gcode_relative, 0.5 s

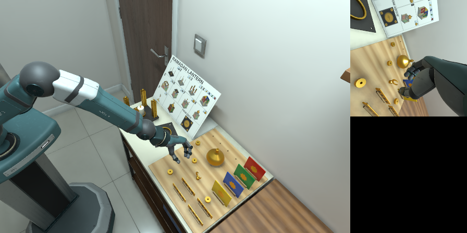R 640 375 149, 46 -19 -86, 38 92 0, 31, tips 14 24 124, 24 69 125, 6 70 125. Base. Camera 838 -81 943, -32 60 -73, 87 49 3

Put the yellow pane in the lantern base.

G91 G1 X0.0 Y0.0 Z0.0 A0.0 B0.0 C0.0 S31.1
M100 (base) 133.6 -0.3 -0.5
